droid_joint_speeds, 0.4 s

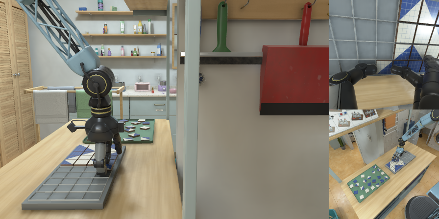R joints 21 60 22 92 -21 34 -89, 769 -31 28, -2 14 -99, -13 98 14, 32, tips 0 -29 157, 30 109 169, 0 26 161, -30 109 169. Torso joints 665. Camera 1041 -839 364, -10 98 -18, 99 10 0

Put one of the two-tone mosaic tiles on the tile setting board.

[-0.01, 0.00, -0.01, 0.00, 0.00, 0.00, 0.01, 0.81, 0.000, -0.003, 0.000, 0.000, 0.000, 0.000, 0.000, 0.005, 0.004, 0.000, 0.002, -0.002, 0.000]
